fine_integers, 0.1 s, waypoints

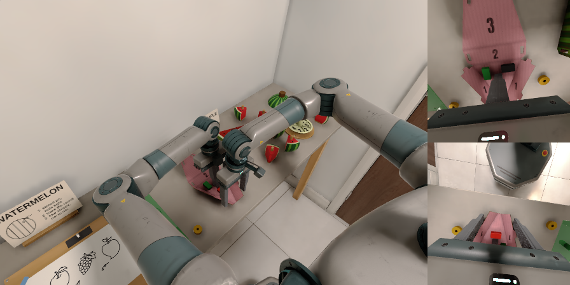R 471 29 39, -4 -1 -100, -31 95 0, 86. L 559 57 16, -20 -6 -98, 30 -95 0, 0. Base. Camera 79 299 798, 63 -30 -72, -42 -91 1
47109,2850,3940,4792,-30647,98,8611,55916,5665,1601,30572,4758,-3189,0,0,0,0

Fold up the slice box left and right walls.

47176,2881,3979,4836,-30687,101,8458,55807,5629,1234,30603,4780,-3163,0,-7,-29,0
